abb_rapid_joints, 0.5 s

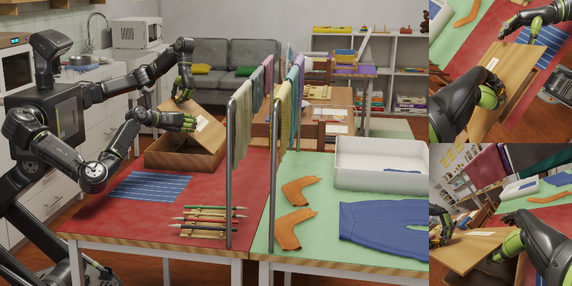R joints 60 11 -57 107 -151 56 -78, 491 171 984, 3 90 -42, 100 1 9, 96, tips 15 -9 124, 21 102 125, 4 102 125, -12 103 122, -28 101 104. L joints 99 56 -63 82 104 -115 14, 426 322 1038, -53 0 -85, -77 42 48, 11, tips 15 -35 124, 21 -62 126, 4 -60 125, -12 -56 122, -27 -57 109. Torso joints 290. Base. Camera 1073 -1753 1527, -22 93 -30, 97 22 -1
T_ROB_R: MoveAbsJ [59.9,10.6,-56.7,106.5,-150.8,56.3,-78.4], vmax, fine, tool0;
T_ROB_R: g_MoveTo 95.7;
T_ROB_R: Set_thumb [15.2,-8.7,123.7];
T_ROB_R: Set_index [21.0,101.6,124.9];
T_ROB_R: Set_middle [4.0,102.3,125.2];
T_ROB_R: Set_ring [-12.4,102.8,121.7];
T_ROB_R: Set_little [-27.9,100.7,104.3];
T_ROB_L: MoveAbsJ [98.9,55.9,-63.4,82.0,104.0,-114.8,13.5], vmax, fine, tool0;
T_ROB_L: g_MoveTo 11.3;
T_ROB_L: Set_thumb [15.0,-35.0,123.7];
T_ROB_L: Set_index [20.7,-62.3,126.0];
T_ROB_L: Set_middle [3.9,-60.3,125.0];
T_ROB_L: Set_ring [-12.1,-55.8,121.7];
T_ROB_L: Set_little [-27.2,-57.4,109.3];
Set_torso [290.3];
Set_base [0.0,0.0,0.0];

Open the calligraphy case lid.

T_ROB_R: MoveAbsJ [59.9,10.7,-56.7,106.6,-150.8,56.3,-78.3], vmax, fine, tool0;
T_ROB_R: g_MoveTo 96.0;
T_ROB_R: Set_thumb [15.1,-8.9,123.7];
T_ROB_R: Set_index [21.0,101.7,124.9];
T_ROB_R: Set_middle [4.0,102.9,125.2];
T_ROB_R: Set_ring [-12.4,102.6,121.7];
T_ROB_R: Set_little [-28.1,101.9,104.1];
T_ROB_L: MoveAbsJ [99.0,55.9,-63.4,82.0,103.9,-114.8,13.6], vmax, fine, tool0;
T_ROB_L: g_MoveTo 29.9;
T_ROB_L: Set_thumb [14.9,-22.9,124.0];
T_ROB_L: Set_index [21.2,-73.4,125.3];
T_ROB_L: Set_middle [3.8,-72.4,125.3];
T_ROB_L: Set_ring [-12.1,-67.2,121.7];
T_ROB_L: Set_little [-27.1,-68.8,109.3];
Set_base [0.0,0.1,0.0];
